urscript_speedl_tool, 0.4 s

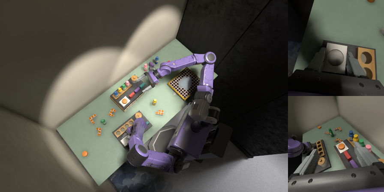R 37 1185 553, -79 45 -43, -42 11 90, 94. L -68 1403 194, -49 77 -42, -65 0 76, 56. Base. Camera 1444, 4 93 37, 100 -5 0

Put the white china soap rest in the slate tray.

speedl(in_tool([0.000, 0.000, 0.000, 0.00, 0.00, 0.00]), a=5) # right
rq_move(0) # right
speedl(in_tool([0.000, 0.000, 0.000, 0.00, 0.01, 0.00]), a=5) # left
rq_move(63) # left
set_base([0.000, 0.000, 0.000])
